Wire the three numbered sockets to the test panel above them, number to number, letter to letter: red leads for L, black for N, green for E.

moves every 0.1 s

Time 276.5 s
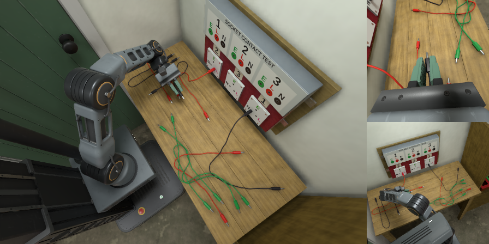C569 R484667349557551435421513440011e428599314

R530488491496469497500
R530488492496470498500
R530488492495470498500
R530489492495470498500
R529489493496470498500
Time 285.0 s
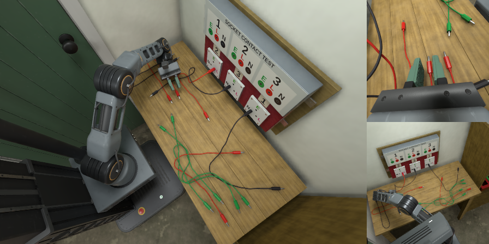C569 R477684363533550420408500462021e434619333

R504521496500499500500
R501518499
R500511500
R500505500
R500502500501500500500
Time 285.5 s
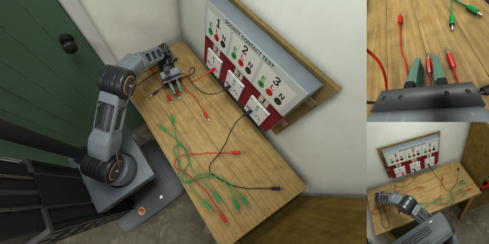C569 R478690363534550420408500461021e435621335

hold
hold
R500502500500500500479
hold
hold
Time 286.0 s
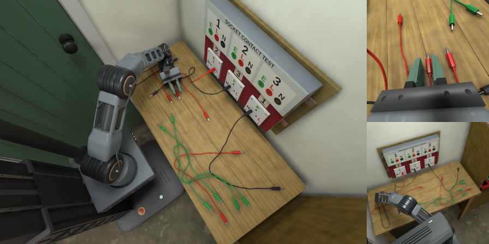C569 R478690363534550420408501461015e435621335

hold
hold
hold
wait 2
R501490499500499500500
R502476497501496501500
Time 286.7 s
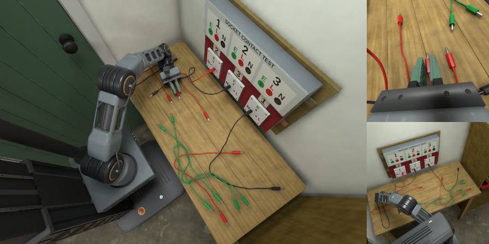C569 R478688363535550420408501460011e434620334

R505461492501489501500
R508454486501480501500
R512453482502475502500
R515455480502472502500
R519459479502470502500
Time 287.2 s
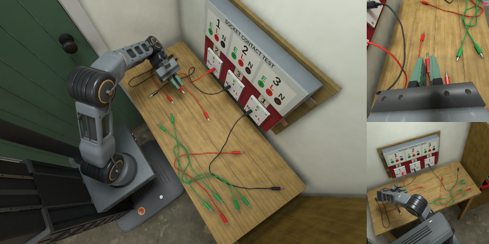C569 R483665355560553440429500429011e427599315

R521463480502470502500
R525468481502471502500
R528472482502471502500
R531477483502470502500
R532482484502470502500
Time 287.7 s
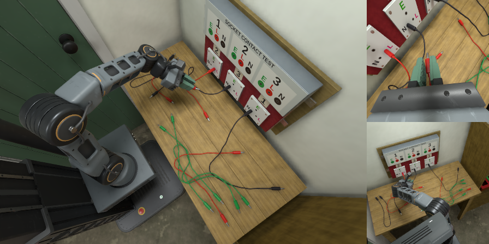C569 R498648345580558483479501402011e419587286

R535487485502470501500
R536492486503471501500
R537499487503471499500
R536505489502473497500
R533509492502478495500
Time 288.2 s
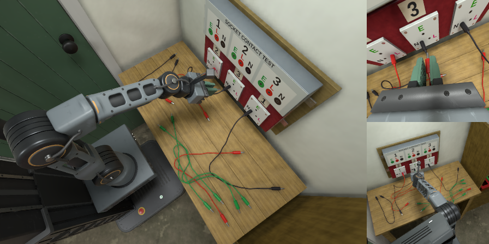C569 R517646338577557529533503406011e416586277

R528512495503482493500
R519514499502488494500
R513513501501494495500
R510511502501497495500
R509511502500499496500
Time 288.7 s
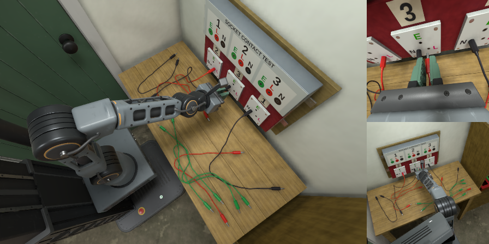C569 R527652338574548546552502415011e424587280

R508510502500500498500
R504506502500500499500
hold
hold
R500500500
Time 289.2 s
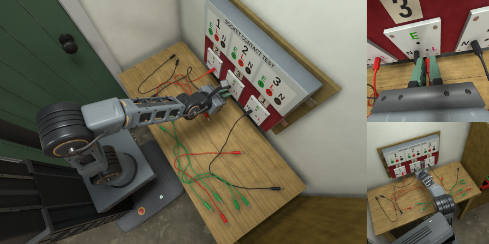C569 R529655338575547546552500415011e427588282

hold
hold
hold
R502500501
R504500502499499501500
R505500502
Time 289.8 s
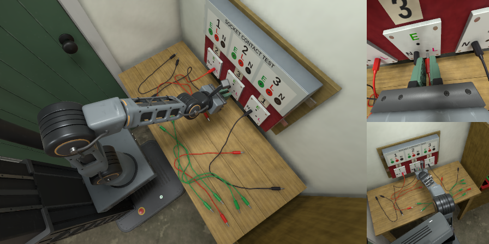C569 R530655339575547547553500415011e428588282

R505500502
R505500503
R505500503
R505500503
R505500503
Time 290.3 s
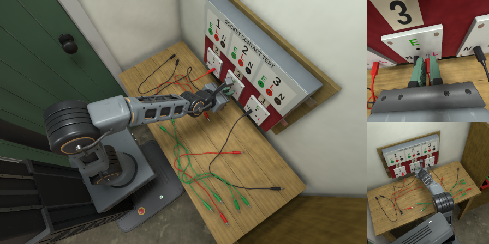C569 R532655340574548547553500415011e430589283

R506499503
R507499503
R507499504501500499500
R507499504
R509499505
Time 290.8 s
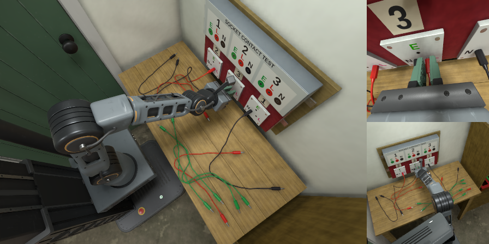C569 R534655341574548546553500415011e432589284

R510498505
R510498505501500498500
R512498506
R502501501500500500500
R502500501
